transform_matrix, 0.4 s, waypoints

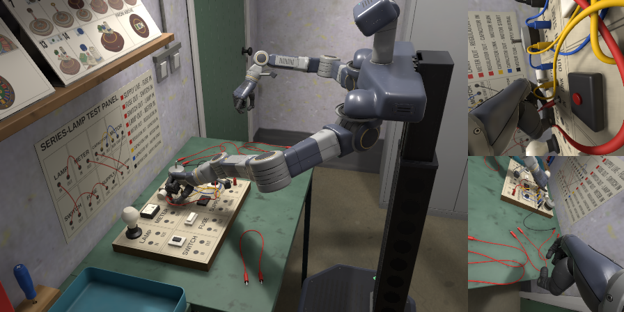R 556 -260 160, 0 0 -100, 50 87 0, 10, tips 18 29 106, 18 64 108, 6 43 74, -10 40 66, -21 39 60. L 669 301 60, 48 63 -61, -80 60 0, 0, tips 17 -36 105, 19 -56 107, 6 -45 62, -10 -43 56, -22 -42 51. Base. Camera 80 1294 874, 29 -82 -50, -95 -30 -5
right matrix: -0.865 0.501 0.003 0.556 0.501 0.865 0.001 -0.260 -0.003 0.002 -1.000 0.160; gripper: 0.010; thumb: 0.018 0.029 0.106; index: 0.018 0.064 0.108; middle: 0.006 0.043 0.074; ring: -0.010 0.040 0.066; little: -0.021 0.039 0.060
left matrix: -0.366 -0.800 0.476 0.669 -0.491 0.600 0.632 0.301 -0.791 -0.003 -0.612 0.060; gripper: 0.000; thumb: 0.017 -0.036 0.105; index: 0.019 -0.056 0.107; middle: 0.006 -0.045 0.062; ring: -0.010 -0.043 0.056; little: -0.022 -0.042 0.051
base: 0.000 0.000 0.000

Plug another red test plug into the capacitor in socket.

right matrix: -0.865 0.501 0.003 0.556 0.501 0.865 0.001 -0.260 -0.002 0.002 -1.000 0.160; thumb: 0.017 0.029 0.105; index: 0.017 0.064 0.108; middle: 0.006 0.043 0.073
left matrix: -0.366 -0.800 0.475 0.668 -0.491 0.600 0.631 0.300 -0.790 -0.002 -0.613 0.057; thumb: 0.019 -0.050 0.097; index: 0.022 -0.042 0.099; middle: 0.006 -0.044 0.063
